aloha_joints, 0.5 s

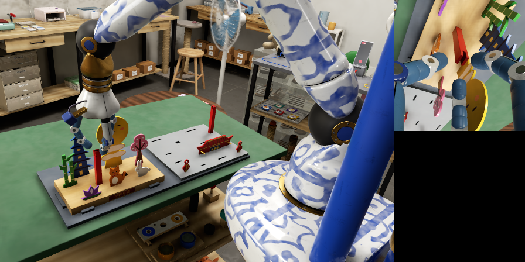R joints -43 32 -1 97 -6 48 46, 444 324 928, 11 -2 -99, 99 1 11, 31, tips 0 -24 147, 20 12 146, -20 12 147. Torso joints 525. Base. Camera -202 575 1334, 67 -57 -47, -61 -79 9
[-0.750, 0.558, -0.012, 1.687, -0.103, 0.831, 0.802, 0.22, 0.000, -0.024, 0.147, 0.020, 0.012, 0.146, -0.020, 0.012, 0.147, 0.525, 0.000, 0.000, 0.000]

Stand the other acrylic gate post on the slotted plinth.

[-0.553, 0.404, -0.022, 1.818, -0.064, 0.851, 0.569, 0.22, 0.000, -0.024, 0.146, 0.021, 0.012, 0.146, -0.021, 0.012, 0.147, 0.525, 0.000, 0.000, 0.000]
